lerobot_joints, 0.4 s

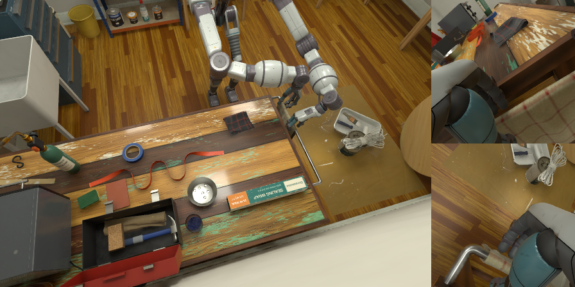R joints 99 4 -84 77 65 -85 -17, 690 176 -15, 4 -56 -83, 6 83 -56, 45, tips 21 25 153, 30 91 154, 6 90 155. L joints 79 25 -33 60 86 -82 -78, 862 173 -17, 6 -18 -98, -2 98 -18, 45, tips 21 -26 153, 30 -91 154, 5 -90 155. Torso joints 389. Base. Camera 1421 -489 1192, -43 13 -90, 28 96 0
{"right_j1.pos": 99.1, "right_j2.pos": 3.6, "right_j3.pos": -84.3, "right_j4.pos": 76.6, "right_j5.pos": 65.3, "right_j6.pos": -85.1, "right_j7.pos": -16.5, "right_grip.pos": 38, "right_thumb_x.pos": 20.7, "right_thumb_y.pos": 25.5, "right_thumb_z.pos": 153.1, "right_index_x.pos": 30.0, "right_index_y.pos": 90.8, "right_index_z.pos": 154.3, "right_middle_x.pos": 5.8, "right_middle_y.pos": 90.5, "right_middle_z.pos": 154.5, "left_j1.pos": 79.2, "left_j2.pos": 25.4, "left_j3.pos": -33.0, "left_j4.pos": 60.2, "left_j5.pos": 85.7, "left_j6.pos": -81.9, "left_j7.pos": -78.0, "left_grip.pos": 37, "left_thumb_x.pos": 21.1, "left_thumb_y.pos": -25.6, "left_thumb_z.pos": 153.0, "left_index_x.pos": 29.9, "left_index_y.pos": -90.8, "left_index_z.pos": 154.5, "left_middle_x.pos": 5.4, "left_middle_y.pos": -90.4, "left_middle_z.pos": 154.7, "t1.pos": 388.6, "forward.pos": 0.0, "left.pos": 0.0, "turn_left.pos": 0.0}

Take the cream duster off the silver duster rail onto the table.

{"right_j1.pos": 99.1, "right_j2.pos": 3.6, "right_j3.pos": -84.3, "right_j4.pos": 76.6, "right_j5.pos": 65.3, "right_j6.pos": -85.1, "right_j7.pos": -16.5, "right_grip.pos": 29, "right_thumb_x.pos": 21.7, "right_thumb_y.pos": 31.5, "right_thumb_z.pos": 153.1, "right_index_x.pos": 30.0, "right_index_y.pos": 86.8, "right_index_z.pos": 154.3, "right_middle_x.pos": 5.8, "right_middle_y.pos": 85.5, "right_middle_z.pos": 154.5, "left_j1.pos": 79.2, "left_j2.pos": 25.4, "left_j3.pos": -33.0, "left_j4.pos": 60.3, "left_j5.pos": 85.7, "left_j6.pos": -81.9, "left_j7.pos": -77.9, "left_grip.pos": 28, "left_thumb_x.pos": 21.1, "left_thumb_y.pos": -31.6, "left_thumb_z.pos": 153.0, "left_index_x.pos": 29.9, "left_index_y.pos": -85.8, "left_index_z.pos": 154.5, "left_middle_x.pos": 5.4, "left_middle_y.pos": -84.4, "left_middle_z.pos": 154.7, "t1.pos": 388.7, "forward.pos": 0.1, "left.pos": 0.0, "turn_left.pos": 0.0}
